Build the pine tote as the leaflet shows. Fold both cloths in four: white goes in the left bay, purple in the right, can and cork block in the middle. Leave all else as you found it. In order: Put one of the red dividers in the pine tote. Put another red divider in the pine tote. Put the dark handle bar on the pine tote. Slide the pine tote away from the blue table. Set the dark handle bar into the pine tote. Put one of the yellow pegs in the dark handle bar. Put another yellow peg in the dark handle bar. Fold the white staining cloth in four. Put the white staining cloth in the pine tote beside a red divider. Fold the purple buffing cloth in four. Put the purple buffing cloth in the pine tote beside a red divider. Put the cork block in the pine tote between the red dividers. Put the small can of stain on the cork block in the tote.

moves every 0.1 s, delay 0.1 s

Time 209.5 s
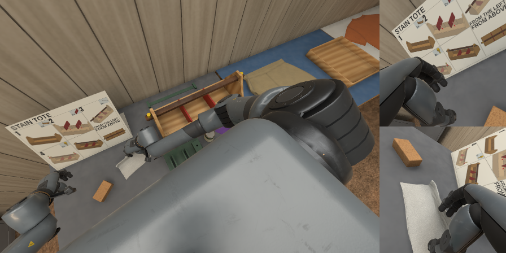C565 R431695305500600500400500491056t517510623i527582625m506583625r487541566e532602317 L376668266500600501562500421046t517485624i526421625m506422625r487460567e392569173 E464564

R492504496499481500500
R492504496499481500500
R493504495499482500500e451463513
R493503496499483500500e444459505
R496501502500490499500
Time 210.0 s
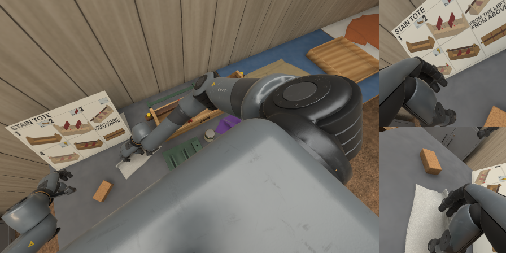C565 R427697302499600500409500457056t517510623i527582625m506583625r487541566e509586324 L376668266500600501562500421046t517485624i526421625m506422625r487460567e391569172 E464564

hold
hold
hold
hold
hold
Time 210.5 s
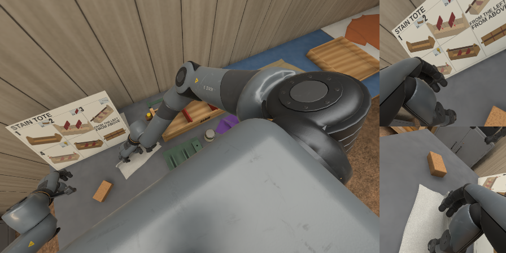C565 R426697302500600500412500453056t517510623i527582625m506583625r487541566e505583324 L376668266500600501562500421046t517485624i526421625m506422625r487460567e391569172 E464564

R501505500500493501500e479489492
R502509503500486502500e465485482
R502509506501484502500e473495480
R503509504501484501500e491510483
R503511503501487501500e504521486
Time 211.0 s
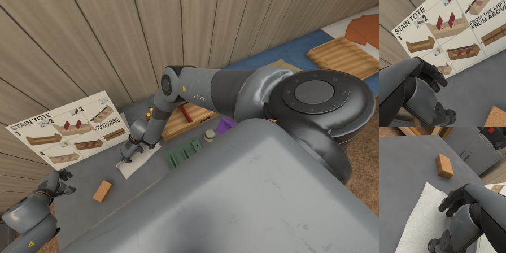C565 R428701304498600501423499437056t517510623i527582625m506583625r487541566e495581317 L377668267500600501562500421046t517485624i526421625m506422625r487460567e392568173 E464564

R504513502500491501500e510526487
R504514501500496500500e511525486
R502512500e509521485
R500507500e505513490
hold
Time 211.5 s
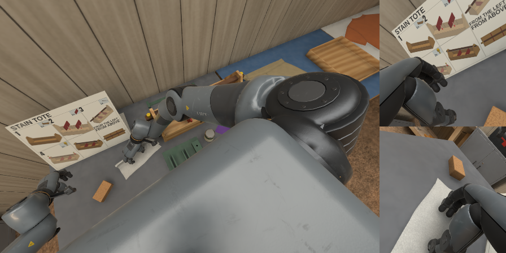C565 R428706305497600500431498428055t517510623i527582624m506582624r487541566e498591311 L376668267500600501562501421046t517485624i526421625m506422625r487460567e391569173 E464564

hold
Rt500502500i500502500
Rt500504500i500497500m500498500
R502506501t500506500i500495500m500495500
R503506502
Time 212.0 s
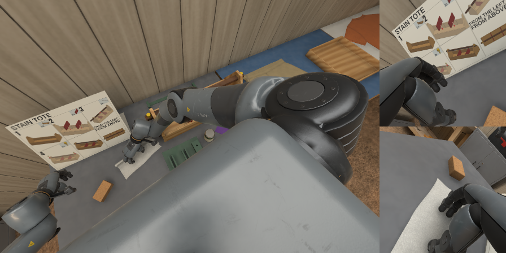C565 R428706305497600500431498428054t517510623i527581624m506581624r487541566e498591311 L376668267500600501562501421046t517485624i526421625m506422625r487460567e391569173 E464564

R504507504t500506500m500496500
R505507504m500496500e506507498
R506507505t500505500i500495500m500496500e507507498
R506507505t500505500m500496500e506506498
R505507504t500505500m500496500e505506498
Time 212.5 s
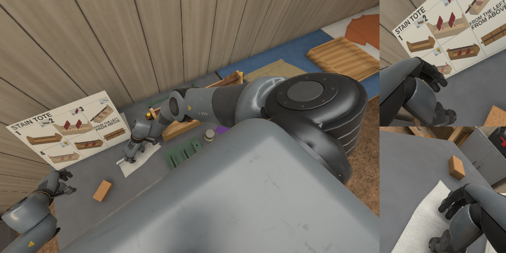C565 R429706306497600500430498428045t517516623i527579624m506575624r487541566e500592312 L376668267500600501562501421046t517485624i526421625m506422625r487460567e391569173 E464564

R505507504i500495500m500496500e505506498
R505507504t500503500m500496500e505506498
R506507505t500504500m500496500e505506498
R506507505t500503501i500496501m500496501e505505498
R506507505t500502501m500496501e504505498
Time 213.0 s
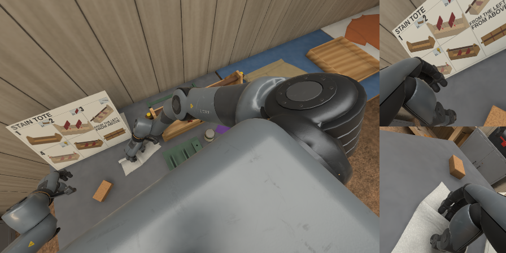C565 R430706307497600500430498428036t517521623i526576624m506571624r487541566e502593313 L376668267500600501562501421046t517485624i526421625m506422625r487460567e391569173 E464564

R506507504t500502501i500496500m500495500e504506497
R506507505t500503501i499494500m500494500e505506497
R506507505t500503501m500494500e504505498
R505507505t500503500i500495500m500494500e504505498
R505507504t500503500i499495500m500494500e504505498
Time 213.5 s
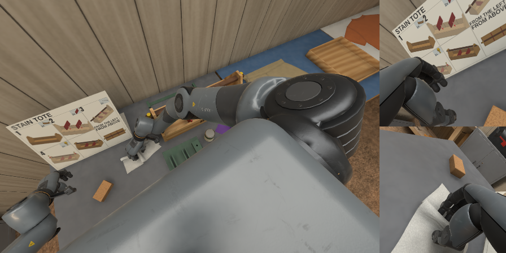C565 R431706308497600501430498428024t517528624i526571625m506565625r487541566e504593314 L376668267500600501562501421046t517485624i526421625m506422625r487460567e391569173 E464564

R505506504t500503500i499495500m500494500e504505498
R505506504t500503500i500495500m500494499e504504498
R505505505t500503500i499495500m500494499e504504499
R505504504t500504500i499494500m500494500e504503500
R504503504i500499500m500495500e504502500
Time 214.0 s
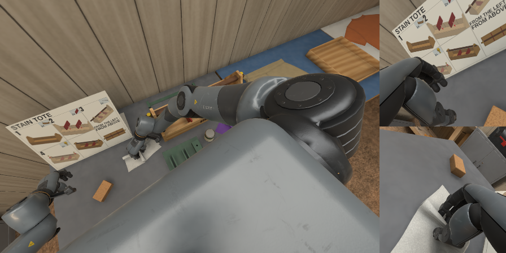C565 R433706309497600500431498428012t517533623i525566625m506557625r487541566e506593315 L376668267500600501562500421046t517485624i526421625m506422625r487460567e391569173 E464564

R503502503t500504500m500495500e503501502
R502499503t500504500i500502500m500494500e503498505
R501491503t500504500m500494500
R500482503t500505500m500494499
R499475500t500506500
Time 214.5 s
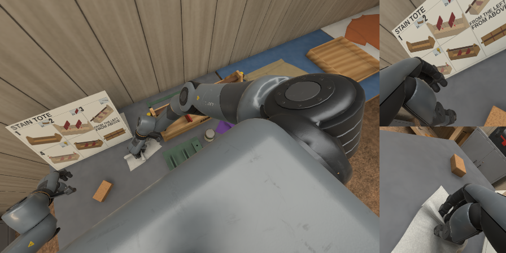C565 R434703309498600501430499428005t517536624i525566625m506551626r487541566e508589320 L376668266500600501562500421046t517485624i526421625m506422625r487460567e392568172 E464564

R499474499t500507500
R499483499t501509497i500495499m500493497
Rt502524490i499487496m500486492r500500498
Rt505536481i498481494m500479487r500500497
Rt505538478i499483493m500477485
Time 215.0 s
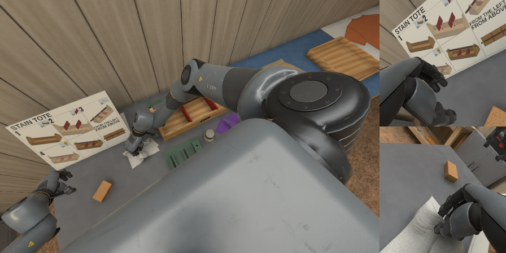C565 R434695309498600501430499428000t518541624i525559623m506552627r487541565e509583327 L376668267500600501562500421046t517485624i526421625m506422625r487460567e392568173 E464564

Rt505537479i499485494r500500497
Rr500500497
Ri499486494
Rr500500497
R500487500500502500500
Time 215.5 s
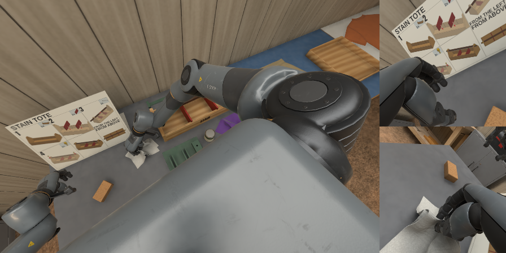C565 R434695309498600501430499428000t518542623i525558623m506552627r487541561e509583326 L376668266500600501562500421046t517485624i526421625m506422625r487460567e392568172 E464564

R501467499500506500500r500501497
R502455500500509501500
R506454499500511502500r500501498
R512462500500514503500r500501499
R518473501500516504500r500501499
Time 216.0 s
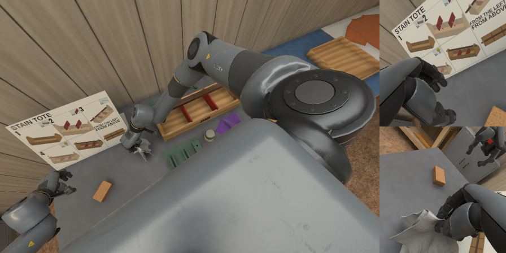C565 R435676309496600502421498439000t518542623i525558623m506551627r487542557e519566339 L376668266500600501562500421046t517485624i526421625m506422625r487460567e392569172 E464564

R524485501500517505500
R526493502500517506500
R526497502500517507500
R526499502501518507500
R527499503501518506500
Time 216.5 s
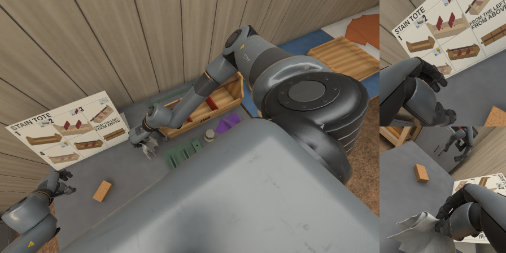C565 R447669310487599505406489468000t518542623i525558623m506551627r486543556e548575338 L376668266500600501562500421046t517485624i526421625m506422625r487460567e391568172 E464564

R526499503501518506500
R525500502501517506500
R526500502501517506500
R526500503501518507500
R525501503501518507500
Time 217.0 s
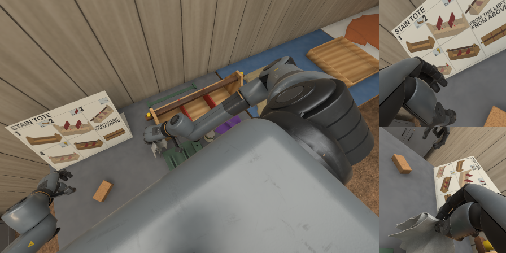C565 R461668313479597513402479500000t518542623i525558623m506551626r486543556e574587323 L376668266500600501562500421046t517485624i526421625m506422625r487460567e392568172 E464564

R525501502501517507500m500478486
R524500503501517506500
R523500504501518506500
R521501506501518507500
R520501507501517507500e515504475
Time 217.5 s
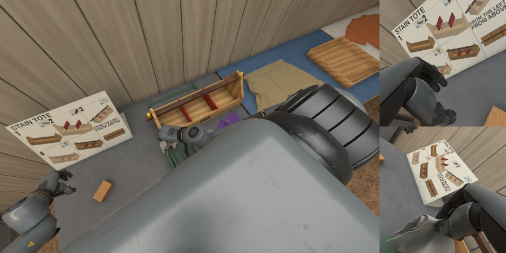C565 R473668316473594522411467531000t518542623i525558623m506551626r486543556e589592304 L376668266500600501562500421046t517485624i526421625m506422625r487460567e391568173 E464564

R520501509501517506500e511502481
R519501511502518506500e509503482
R518501512502518506500
R516501512501517506500
R516501513501517507500
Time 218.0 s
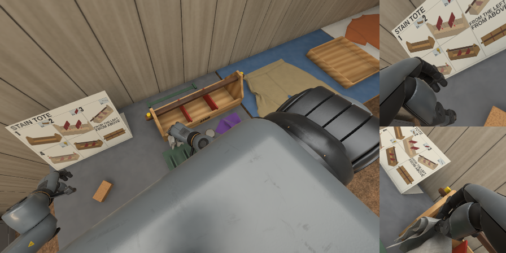C565 R483668322472590533430457557000t519542623i525558623m506550626r486543556e594594294 L376668266500600501562500421046t517485624i526421625m506422625r487460567e391568172 E464564

R516501514501518506500
R516501514501518506500
R512501510501513504500
R505500503501506502500
hold
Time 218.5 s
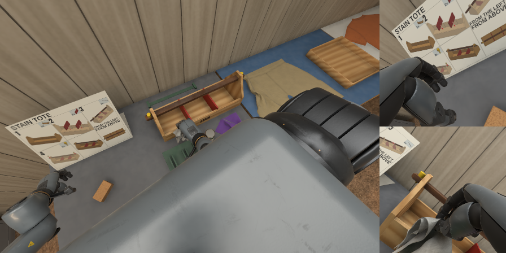C565 R491669329473587542453450573000t519542623i525558623m506550626r486543556e594596288 L376668266500600501562500421046t517485624i526421625m506422625r487460567e391568172 E464564

R500500500
hold
hold
hold
hold
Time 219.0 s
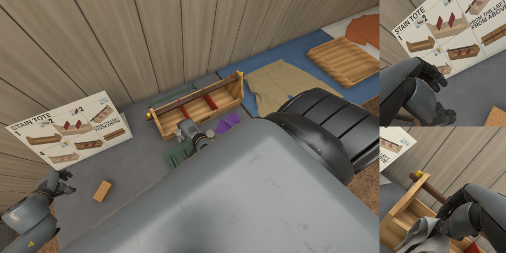C565 R491668329473587542454450573000t519542623i525558623m506550626r486543556e594596288 L376668266500600501562500421046t517485624i526421625m506422625r487460567e391568172 E464564

hold
hold
hold
hold
hold
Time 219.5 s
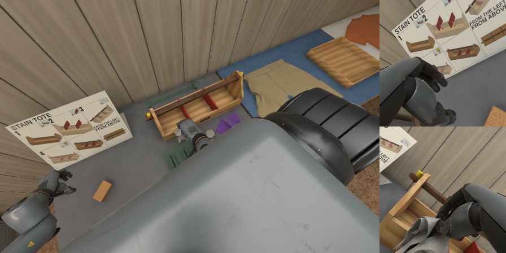C565 R491668329473587542454450573000t519542623i525558623m506550626r486543556e594596288 L376668266500600501562500421046t517485624i526421625m506422625r487460567e392568172 E464564

hold
hold
hold
hold
hold
